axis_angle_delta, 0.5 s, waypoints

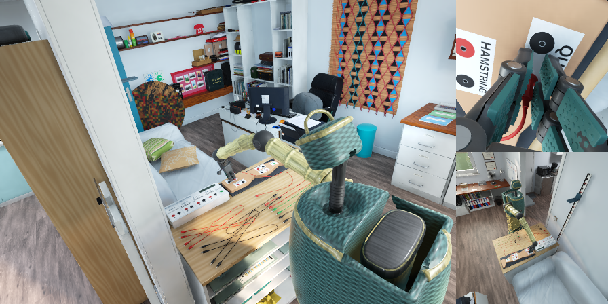R 980 -301 885, -7 -30 -95, 98 -18 -1, 11. Base. Camera -257 654 1954, 69 -54 -48, -66 -74 -13

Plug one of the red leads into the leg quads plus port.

position: 0.2 -0.1 -0.4; rotation: -0.11 -0.70 0.70 0.7; gripper: 2.4
base: 0.0 0.0 0.0
